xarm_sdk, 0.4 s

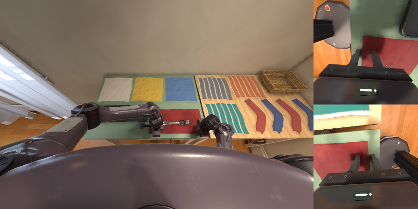R 324 -298 793, 1 0 -100, -100 -1 -1, 36. L 324 3 793, 0 0 -100, 100 1 0, 36. Base. Head 0 60. Camera 119 -1 1548, 50 0 -87, 0 -100 0
right.set_servo_cartesian([324.2, -297.6, 793.1, -179.4, 0.3, -89.7])
right.set_gripper_position(278)
left.set_servo_cartesian([323.8, 2.9, 793.4, -179.9, 0.2, 90.5])
left.set_gripper_position(281)
base.move(0.0, 0.0, 0.0)
head.move(0.0, 60.2)

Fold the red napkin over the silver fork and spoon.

right.set_servo_cartesian([325.0, -298.0, 790.5, -179.9, 0.3, -89.7])
right.set_gripper_position(207)
left.set_servo_cartesian([324.4, 3.5, 791.9, -179.8, 0.2, 90.5])
left.set_gripper_position(207)
head.move(0.0, 60.1)
